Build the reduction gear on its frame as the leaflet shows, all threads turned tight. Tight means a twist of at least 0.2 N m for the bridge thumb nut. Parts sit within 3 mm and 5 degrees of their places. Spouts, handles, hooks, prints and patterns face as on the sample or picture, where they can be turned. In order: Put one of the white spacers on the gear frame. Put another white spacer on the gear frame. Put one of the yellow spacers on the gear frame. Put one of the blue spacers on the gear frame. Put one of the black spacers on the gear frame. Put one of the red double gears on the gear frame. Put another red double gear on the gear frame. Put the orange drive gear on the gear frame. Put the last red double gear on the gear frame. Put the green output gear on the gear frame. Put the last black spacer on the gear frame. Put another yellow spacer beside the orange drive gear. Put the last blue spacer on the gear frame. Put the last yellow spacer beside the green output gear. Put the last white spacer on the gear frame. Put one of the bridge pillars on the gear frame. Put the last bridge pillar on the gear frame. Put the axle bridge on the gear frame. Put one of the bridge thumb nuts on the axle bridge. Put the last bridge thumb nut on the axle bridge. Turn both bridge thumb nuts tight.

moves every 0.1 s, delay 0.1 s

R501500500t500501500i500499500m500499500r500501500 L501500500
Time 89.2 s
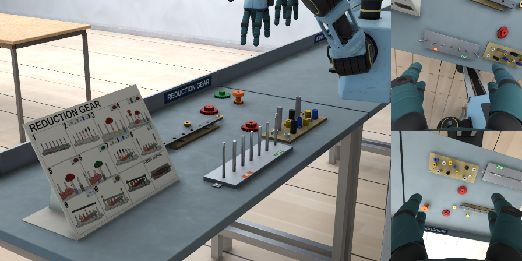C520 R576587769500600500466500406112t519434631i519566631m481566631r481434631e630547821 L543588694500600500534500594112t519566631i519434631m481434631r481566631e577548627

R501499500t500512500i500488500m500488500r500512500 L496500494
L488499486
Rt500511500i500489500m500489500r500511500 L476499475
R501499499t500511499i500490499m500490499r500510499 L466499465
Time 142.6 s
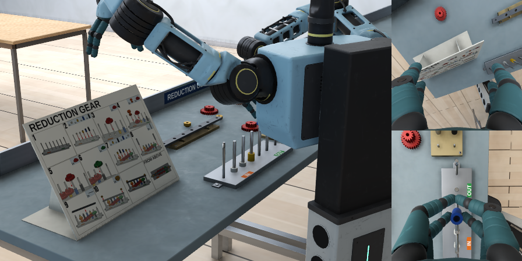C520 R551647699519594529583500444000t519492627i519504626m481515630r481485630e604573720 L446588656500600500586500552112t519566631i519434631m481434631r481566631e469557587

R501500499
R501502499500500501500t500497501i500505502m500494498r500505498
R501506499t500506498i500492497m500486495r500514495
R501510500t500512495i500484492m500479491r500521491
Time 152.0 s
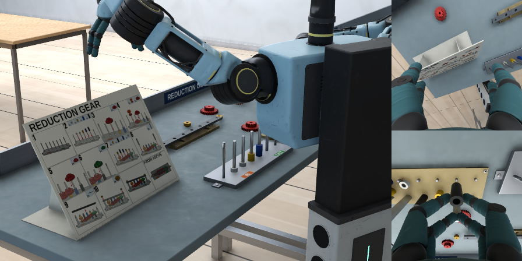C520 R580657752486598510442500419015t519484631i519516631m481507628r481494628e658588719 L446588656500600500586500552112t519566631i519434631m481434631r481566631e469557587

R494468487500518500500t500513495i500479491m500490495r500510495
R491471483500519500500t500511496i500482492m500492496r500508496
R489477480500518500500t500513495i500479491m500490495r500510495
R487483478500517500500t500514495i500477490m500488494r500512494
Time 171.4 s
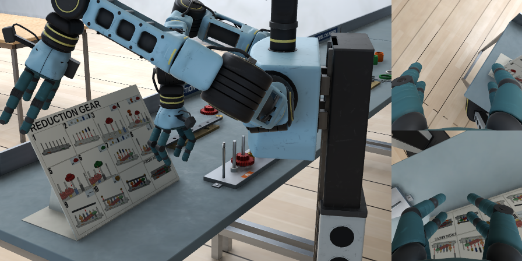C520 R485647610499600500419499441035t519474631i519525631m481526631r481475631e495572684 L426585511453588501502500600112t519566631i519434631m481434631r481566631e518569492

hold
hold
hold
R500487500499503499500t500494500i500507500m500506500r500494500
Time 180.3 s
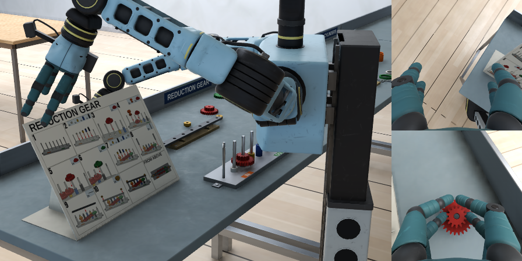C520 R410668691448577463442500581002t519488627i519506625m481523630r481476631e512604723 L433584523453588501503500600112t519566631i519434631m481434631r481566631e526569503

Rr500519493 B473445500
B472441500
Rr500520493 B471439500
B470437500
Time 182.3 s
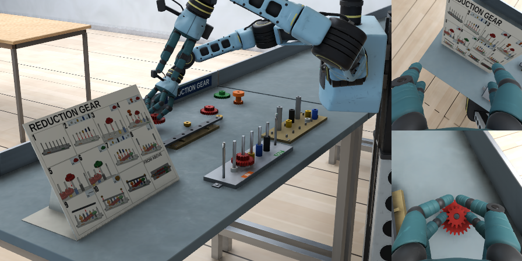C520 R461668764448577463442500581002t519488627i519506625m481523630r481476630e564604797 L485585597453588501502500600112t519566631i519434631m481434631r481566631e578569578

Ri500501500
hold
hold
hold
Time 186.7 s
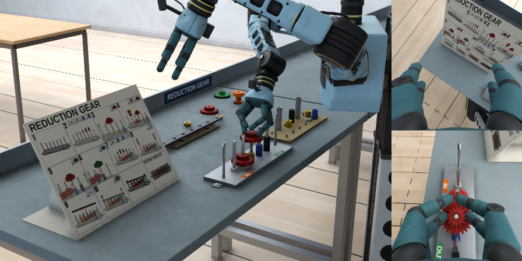C520 R540656683468577445415501552002t519488627i519506625m481523630r481476630e556588786 L486584597453588501502500600112t519566631i519434631m481434631r481566631e578569578

R501511501
Ri500501500
hold
hold
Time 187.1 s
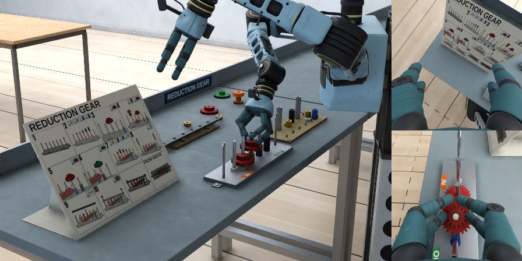C520 R540662683468577445415501552002t519488627i519506625m481523630r481476630e556593785 L486584597453588501502500600112t519566631i519434631m481434631r481566631e578569578

hold
hold
Ri500499500
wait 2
R501500501500497500500
R501501501500490500500
R501502501500488500500
R501503501i500501500
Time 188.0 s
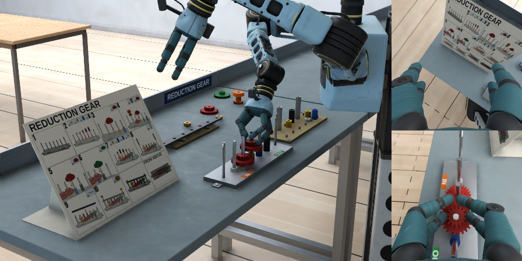C520 R540662683470577444413501549002t519488627i519506625m481523630r481476630e556592786 L486584597453588501502500600112t519566631i519434631m481434631r481566631e578569578

R501504501
R501506501
R501507501e498501496
R501507501e498501496
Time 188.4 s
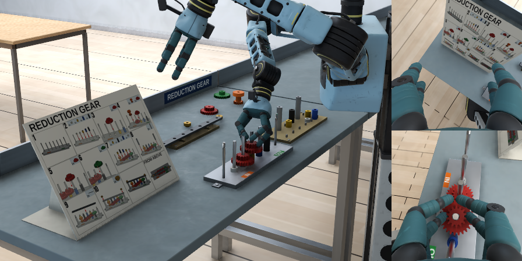C520 R541664683474577442409501542003t519488627i519507625m481523630r481476630e556592786 L486584597453588501502500600112t519566631i519434631m481434631r481566631e578569578

R501505501e499502498
R501504501i500499500
hold
hold
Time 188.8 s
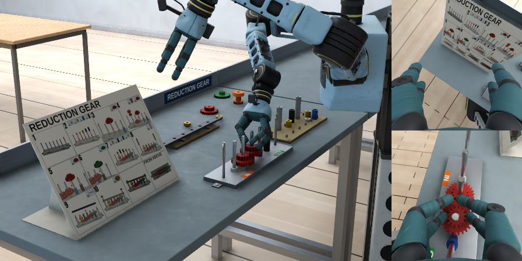C520 R541666683474577442409502542003t519488627i519507625m481523630r481476630e556593785 L486585597453588501502500600112t519566631i519434631m481434631r481566631e578569578

hold
Rt500499501i500501501m500482494r500519494
Rt500494502i500507503m500489497r500512496
Rt500486503i500518505m500501500r500501499
Rt500482503i500524505m500508501r500493500
Ri500520504m500510501r500493501
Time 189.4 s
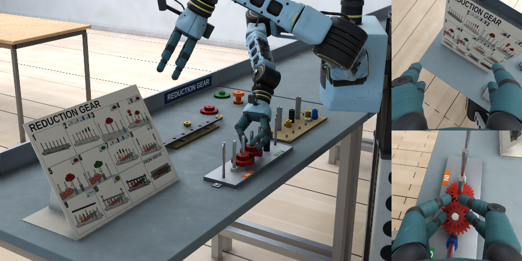C520 R541666683474577442409501542014t519482629i519512627m481523630r481475631e556593785 L486584597453588501502500600112t519566631i519434631m481434631r481566631e578569578

Rm500510501r500493501
Rm500504500r500496500
Rr500499500
hold
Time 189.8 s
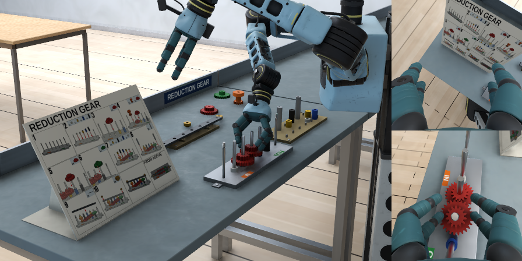C520 R540666683474577442409501542047t519468631i519531631m481533631r481467631e556593785 L486584597453588501502500600112t519566631i519434631m481434631r481566631e578569578

hold
R501487501t500497500i500504499m500503500r500497500
R501475501500499500500r500497500
R501464503501497500500i500503500
R500461505502495500500m500501500e510458502
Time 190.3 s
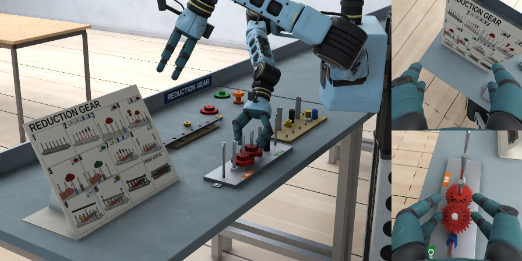C520 R540663683474577442409501542051t519466631i519534631m481534631r481466631e556590786 L486584597453588501502500600112t519566631i519434631m481434631r481566631e578569578

R499463511502495500500e514458504
R498467516502495499500
R496473523502495499500
R494479530502494499500
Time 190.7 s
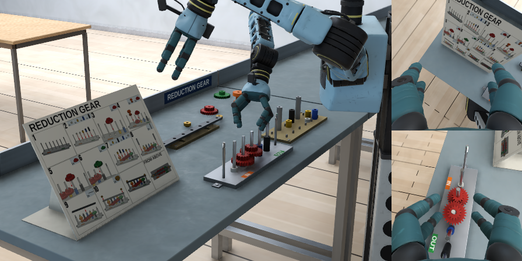C520 R540650687478579442407501537054t519465631i519535631m481535631r481465631e561576788 L486584597453588501502500600112t519566631i519434631m481434631r481566631e578569578

R492487541502493499500
R491493552503492499500
R491498559503491499500
R491500562503491499500
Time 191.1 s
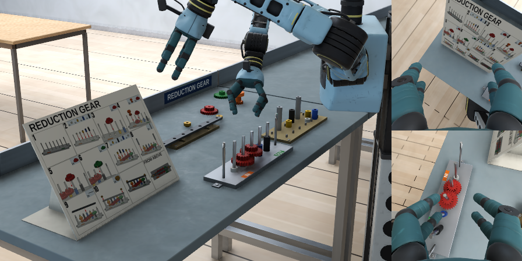C520 R537644700483580443404500529054t519465631i519535631m481535631r481465631e570574800 L486585597453588501502500600112t519566631i519434631m481434631r481566631e578569578

R492502563504491499500
R493502563504491499500e536518527
R495502563504491499500
R496501563504491499500
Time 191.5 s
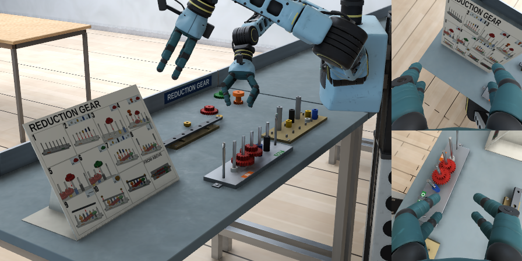C520 R534644722489582444402500519054t519465631i519535631m481535631r481465631e584582813 L486584597453588501502500600112t519566631i519434631m481434631r481566631e578569578

R497501564505491499500
R497502565505491499500
R499502565505491499500
R500502565505491499500e519504506
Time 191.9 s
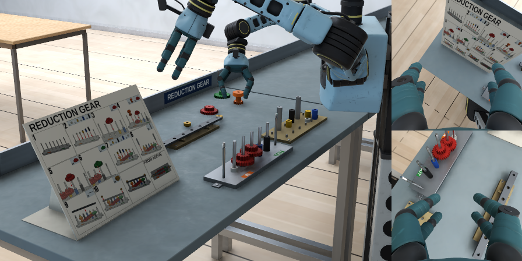C520 R532644744496584447400500508054t519465631i519535631m481535631r481465631e595587819 L486584597453588501502500600112t519566631i519434631m481434631r481566631e578569578

R502502565505491500500
R502502565505491500500
R504503565505491500500
R505503565505491499500
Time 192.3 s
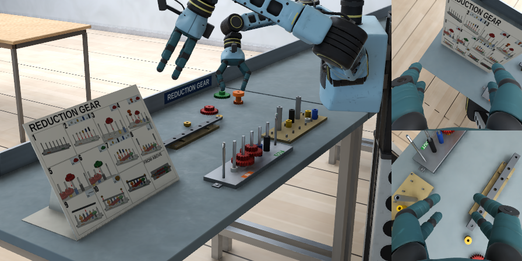C520 R532644766501587450400499497054t519465631i519535631m481535631r481465631e603590821 L486584597453588501502500600112t519566631i519434631m481434631r481566631e578569578

R506502565505491500500
R507502564505491500500
R509502564505491500500
R510502564505491500500
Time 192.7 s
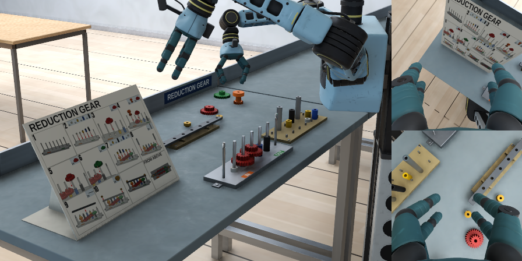C520 R533645789505589454401499486054t519465631i519535631m481535631r481465631e606592822 L486584598453588501502500600112t519566631i519434631m481434631r481566631e578569578

R511502564505491500500e498497499
R512502564505491500500
R513502564505491500500
R515503563505491500500
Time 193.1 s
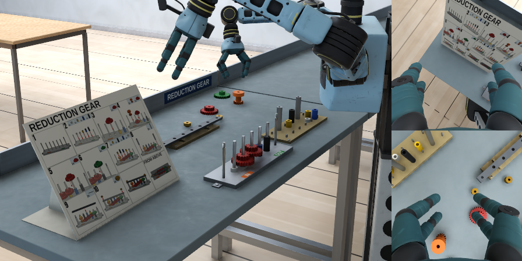C520 R536645811509591459403498475054t519465631i519535631m481535631r481465631e607591822 L486584598453588501502500600112t519566631i519434631m481434631r481566631e578569578

R515507559505491500500
R514512553505492500500
R512520542505493500500
R510527532505494500500
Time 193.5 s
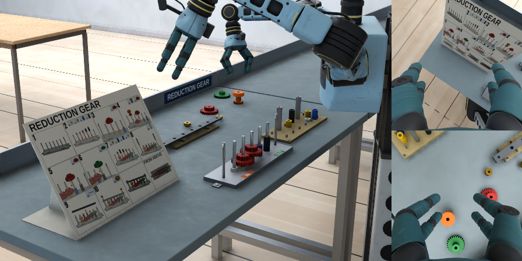C520 R541647832512592463407498464054t519465631i519535631m481535631r481465631e604592821 L486584598453588501502500600112t519566631i519434631m481434631r481566631e578569578

R508533520504494500500
R505532512503495500500
R503522505
R502510502502499500500
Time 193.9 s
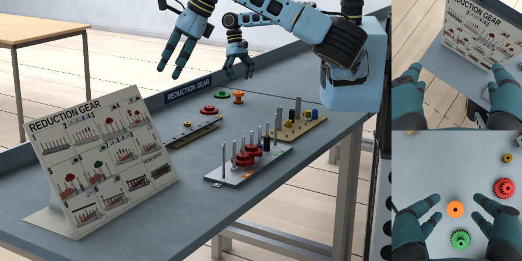C520 R543657841515593468410499457054t519465631i519535631m481535631r481465631e600594821 L486584598453588501502500600112t519566631i519434631m481434631r481566631e578569578

hold
hold
hold
hold
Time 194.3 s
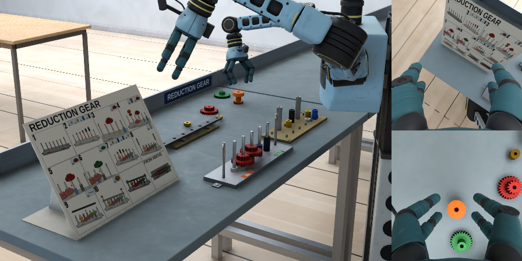C520 R543660842515594469410500456054t519465631i519535631m481535631r481465631e600595821 L486584598453588501502500600112t519566631i519434631m481434631r481566631e578569578

hold
R501500499
R501500498
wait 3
R501508500
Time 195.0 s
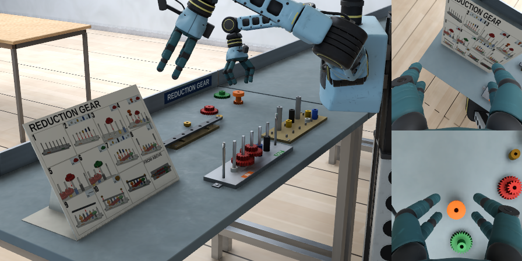C520 R543660842515594469410500456054t519465631i519535631m481535631r481465631e601595821 L486584598453588501502500600112t519566631i519434631m481434631r481566631e578569578

R502516500e495501498
R502523500
R502523499
R501520499
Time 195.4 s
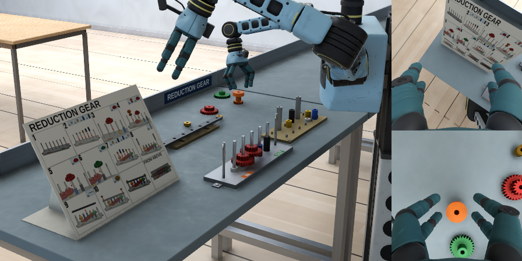C520 R543666842515594469410500456054t519465631i519535631m481535631r481465631e599595821 L486584598453588501502500600112t519566631i519434631m481434631r481566631e578569578

R501514499
R501508500
hold
hold
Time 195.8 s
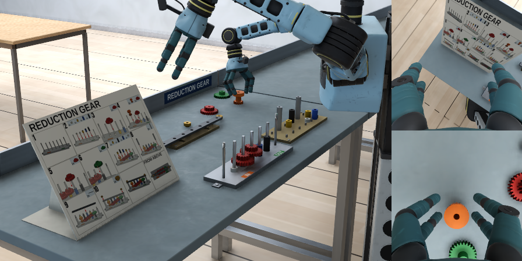C520 R543671842515594469410500456054t519465631i519535631m481535631r481465631e598597820 L486584598453588501502500600112t519566631i519434631m481434631r481566631e578569578

hold
R501500499t500506500i500494500m500494500r500506500
R501502499t500502500i500497500m500497500r500503500
Rt500507499i500489498m500489498r500511498
Rt500504500i500495500m500495500r500505500
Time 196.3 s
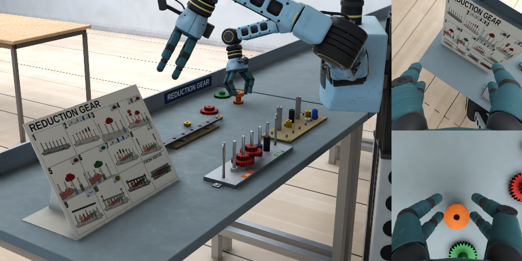C520 R543672842515594469410500456047t519469631i519532631m481532631r481468631e598597820 L486584598453588501502500600112t519566631i519434631m481434631r481566631e578569578

Rt500504500i500495500m500495500r500505500
Rt500504501i500497501m500501501r500499501
Rt500502500i500495499m500494499r500506499
Rt500507498i500487496m500485496r500515496
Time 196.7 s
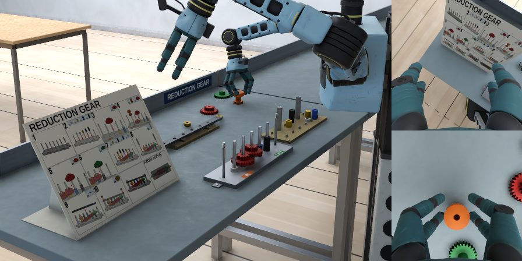C520 R543672842515594469410500456036t519474631i519526631m481530631r481470631e598597820 L486584598453588501502500600112t519566631i519434631m481434631r481566631e578569578

Rt500512496i500479493m500477493r500524493
R501497499m500477493r500524493
R501488498t500506498i500490496m500478493r500522493
R500478496500501500500t500491503i500515505m500496500r500504500
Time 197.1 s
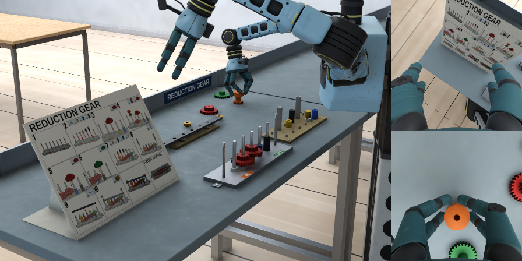C520 R543672841515594469410500456006t519485627i519507625m481528631r481472631e598597820 L486584598453588501502500600112t519566631i519434631m481434631r481566631e578569578

R498473488500503500500t500490504i500518506
R495474478500504500500m500495500r500505500
R491478463500505500500m500493500r500507500
R487482451499505500500m500492500r500508500
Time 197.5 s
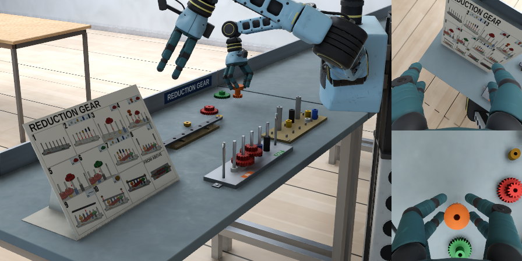C520 R542663836514594469409500460030t519476631i519522631m481529631r481471632e602595821 L486584598453588501502500600112t519566631i519434631m481434631r481566631e578569578

R485486443499506500500m500491499r500509499e508494500
R485488439499506500500r500510498
R486490440499507500500m500490498
R487491441499507500500m500489498r500511498
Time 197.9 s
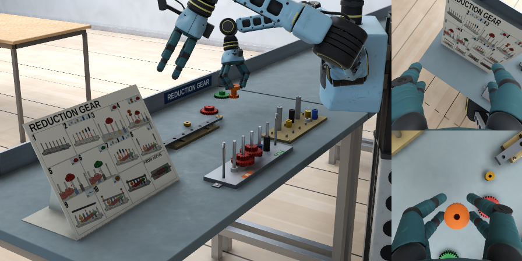C520 R536658817512594469406500466032t519476631i519524631m481528632r481471632e605593822 L486584598453588501502500600112t519566631i519434631m481434631r481566631e578569578

R488491440499507500500r500512497
R488491438499506500500m500488497
R489490437499506500500m500487497r500513497e485491496
R490490437499507500500m500486497r500513497
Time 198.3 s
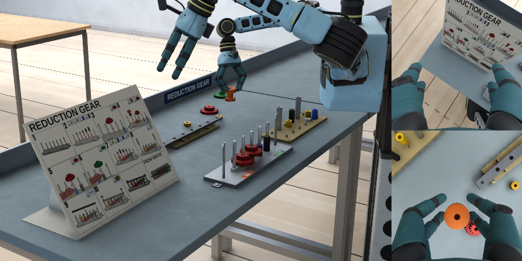C520 R532655795509594468403500474032t519476631i519524631m481528632r481472632e603592821 L486584598453588501502500600112t519566631i519434631m481434631r481566631e578569578

R490490437499507501500r500514496
R491490436499507501500m500485496r500515496
R492490436499507500500
R493490436499507500500m500484496r500516496e472488488
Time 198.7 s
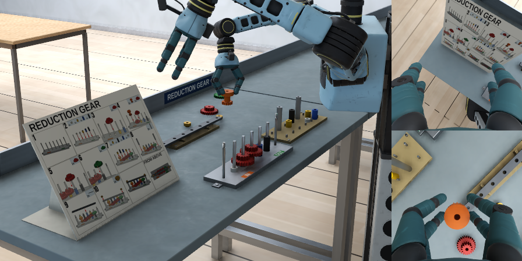C520 R528651773506594467402500482032t519476631i519524631m481528632r481472632e596589819 L486584598453588501502500600112t519566631i519434631m481434631r481566631e578569578

R494491436499507500500m500483495r500516495e471486486
R494491436499507501500r500517495e468485482
R495490436498507500500m500482495e468485480
R496490435498507500500m500482495r500518495
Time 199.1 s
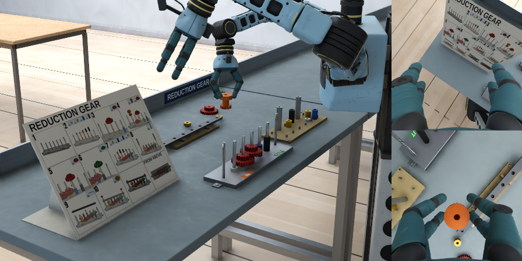C520 R525648750503594467400500491032t519476631i519524631m481528632r481472632e586584814 L486584597453588501502500600112t519566631i519434631m481434631r481566631e578569578

R498490435499507500500m500481494r500519494
R498490436499507501500
R499491436499507501500m500480494r500520494
R500490436499507500500r500521494e468485462
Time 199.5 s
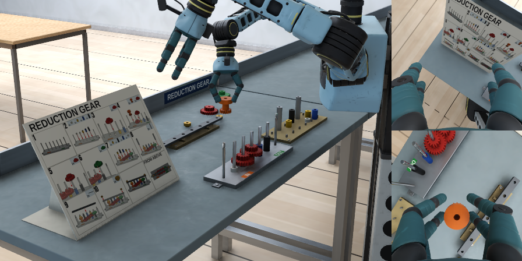C520 R524645728500594467400500499032t519476631i519524631m481528632r481472631e574579805 L486584597453588501502500600112t519566631i519434631m481434631r481566631e578569578

R501491435499507500500m500479493e469484457
R502490435499507500500r500522493e472484454
R503490435499507501500m500478493e475487452
R504490436499507501500r500523493e478488450
